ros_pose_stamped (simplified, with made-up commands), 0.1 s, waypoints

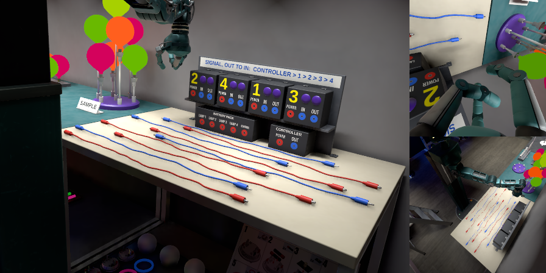R 668 286 209, 30 49 -82, 44 69 57, 40, tips 0 30 106, 24 14 152, -24 14 152. Base. Camera -373 -567 367, 80 52 -29, 56 -82 8
pose: {position: {x: 0.6676, y: 0.2856, z: 0.2088}, orientation: {x: 0.266, y: 0.916, z: 0.288, w: 0.082}}
gripper: {position: 0.0399}
thumb: {thumb_x: 0.0000, thumb_y: 0.0296, thumb_z: 0.1064}
index: {index_x: 0.0239, index_y: 0.0138, index_z: 0.1521}
middle: {middle_x: -0.0239, middle_y: 0.0138, middle_z: 0.1521}
base: {forward: 0.0000, left: 0.0000, turn_left: 0.000}

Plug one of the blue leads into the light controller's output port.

pose: {position: {x: 0.6674, y: 0.2860, z: 0.1839}, orientation: {x: 0.267, y: 0.914, z: 0.292, w: 0.085}}
thumb: {thumb_x: 0.0000, thumb_y: 0.0294, thumb_z: 0.1061}
index: {index_x: 0.0246, index_y: 0.0143, index_z: 0.1530}
middle: {middle_x: -0.0246, middle_y: 0.0143, middle_z: 0.1530}
